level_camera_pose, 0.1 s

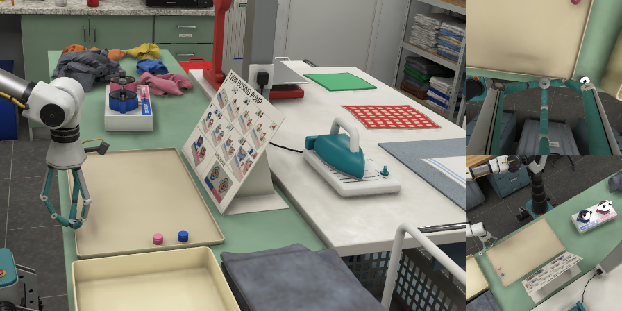R -324 694 1155, 0 100 0, -8 0 -100, 17, tips 0 -19 198, 17 10 199, -5 3 199. Base. Camera 752, 3 40 92, 100 -7 0
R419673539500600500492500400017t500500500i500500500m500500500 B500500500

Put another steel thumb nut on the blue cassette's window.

R419668556500600500508500400003t500505499i494496498m507496497
